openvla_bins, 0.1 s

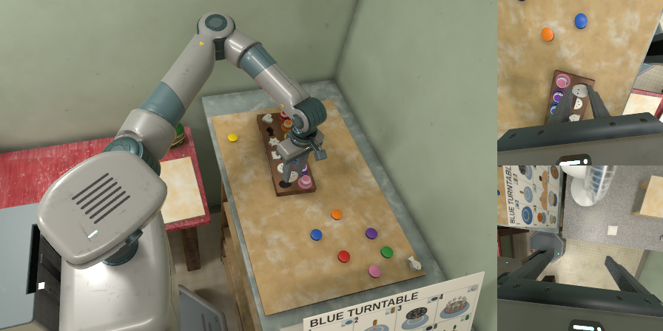R 183 446 369, -7 59 81, 24 79 -56, 128. L 132 26 1141, -6 58 81, -83 43 -37, 38. Base. Camera 1888, 6 -59 -81

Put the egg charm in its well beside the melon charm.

128 128 128 128 128 128 255 127 129 129 128 130 129 63 128 128 128
